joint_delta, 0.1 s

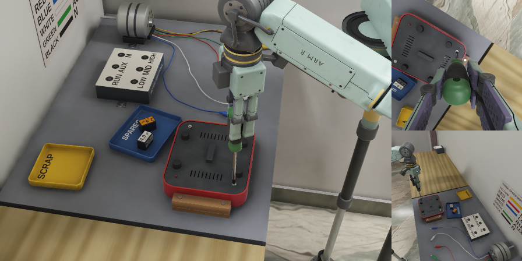R joints -94 109 56 119 55 108 130, 521 160 224, 0 0 -100, -24 97 0, 31. Torso joints 585. Base. Camera 659 885 886, -6 -73 -68, -100 8 0

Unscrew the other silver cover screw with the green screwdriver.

R518474487501512524744469 B500500500
